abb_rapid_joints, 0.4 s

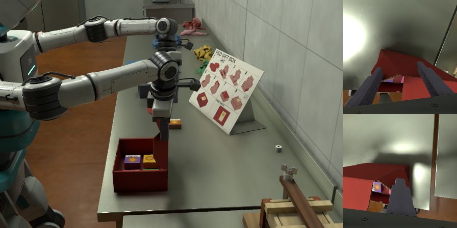R joints 102 45 -96 72 -66 84 -140, 562 -239 221, 3 34 -94, -22 -91 -34, 0. L joints 100 8 -93 43 116 -86 56, 601 20 236, -3 -34 -94, 36 -88 31, 82. Torso joints 364. Base. Camera 463 -1291 750, 10 91 -40, 99 -12 -1
T_ROB_R: MoveAbsJ [102.2,44.8,-96.2,72.2,-65.8,84.1,-139.7], vmax, fine, tool0;
T_ROB_R: g_MoveTo 0.0;
T_ROB_L: MoveAbsJ [100.4,8.0,-93.5,43.1,115.9,-86.0,56.4], vmax, fine, tool0;
T_ROB_L: g_MoveTo 82.0;
Set_torso [364.0];
Set_base [0.0,0.0,0.0];

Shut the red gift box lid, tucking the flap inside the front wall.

T_ROB_R: MoveAbsJ [101.9,41.9,-95.6,73.8,-66.2,82.7,-135.9], vmax, fine, tool0;
T_ROB_L: MoveAbsJ [100.2,4.2,-92.6,41.8,115.1,-85.3,58.9], vmax, fine, tool0;
Set_base [0.2,0.0,0.0];
